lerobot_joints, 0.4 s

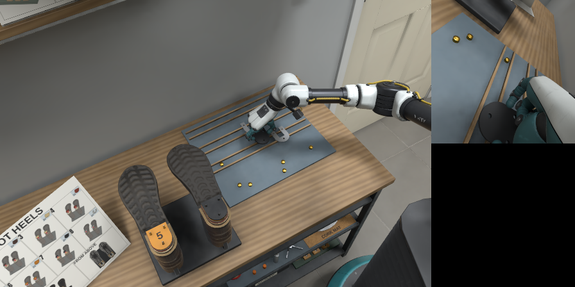R joints 12 62 84 77 -61 -27, 467 -545 824, 0 0 -100, 95 32 0, 32, tips 15 14 110, 16 78 110, 6 45 63, -10 43 56, -22 42 51. Torso joints 291. Base. Camera 629 293 1956, 0 -59 -81, -99 10 -7
{"j1.pos": 11.5, "j2.pos": 62.2, "j3.pos": 84.5, "j4.pos": 76.9, "j5.pos": -60.7, "j6.pos": -27.0, "grip.pos": 34, "thumb_x.pos": 15.1, "thumb_y.pos": 14.2, "thumb_z.pos": 110.0, "index_x.pos": 15.6, "index_y.pos": 77.9, "index_z.pos": 109.7, "middle_x.pos": 6.2, "middle_y.pos": 45.3, "middle_z.pos": 63.1, "ring_x.pos": -10.0, "ring_y.pos": 42.7, "ring_z.pos": 56.2, "little_x.pos": -22.1, "little_y.pos": 41.7, "little_z.pos": 51.0, "t1.pos": 290.7, "forward.pos": 0.0, "left.pos": 0.0, "turn_left.pos": 0.0}

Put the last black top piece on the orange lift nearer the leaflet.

{"j1.pos": 11.5, "j2.pos": 62.3, "j3.pos": 84.0, "j4.pos": 77.5, "j5.pos": -60.6, "j6.pos": -27.5, "grip.pos": 18, "thumb_x.pos": 15.9, "thumb_y.pos": 23.2, "thumb_z.pos": 108.1, "index_x.pos": 16.5, "index_y.pos": 71.2, "index_z.pos": 108.1, "middle_x.pos": 6.3, "middle_y.pos": 45.4, "middle_z.pos": 62.9, "ring_x.pos": -10.1, "ring_y.pos": 43.0, "ring_z.pos": 56.3, "little_x.pos": -21.8, "little_y.pos": 41.6, "little_z.pos": 50.8, "t1.pos": 290.7, "forward.pos": 77.5, "left.pos": 32.3, "turn_left.pos": -7.8}
